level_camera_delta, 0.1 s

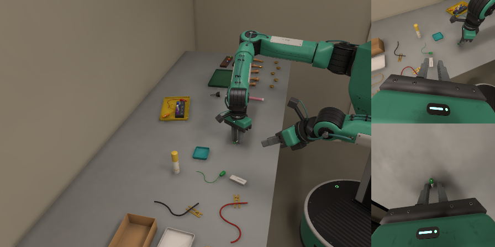R 166 819 1091, 1 100 0, -64 0 76, 21. L 223 621 808, -63 61 48, 71 20 68, 24. Camera 832, -4 55 83, 100 7 0

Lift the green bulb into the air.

R500500500500500500479 L500500500
